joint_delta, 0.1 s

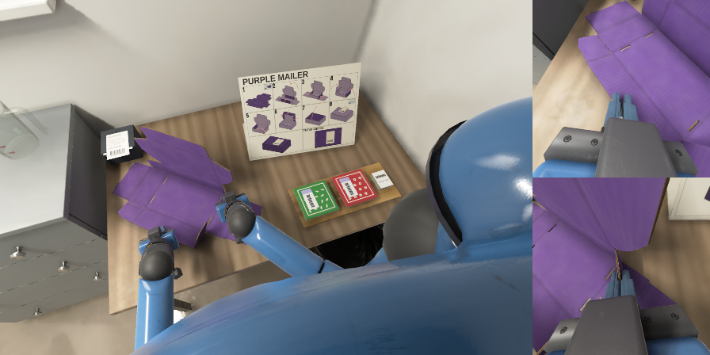R joints -31 -12 107 -25 -58 37, 477 -69 823, 70 0 -72, 0 -100 0, 6. L joints -16 -19 111 -17 -51 20, 463 164 815, 70 5 -72, 0 -100 -7, 8. Torso joints 689. Base. Camera 90 -28 1599, 46 -21 -86, -42 -91 0

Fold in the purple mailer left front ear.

R501501498502502499494 L500501512504488495501 B500500500
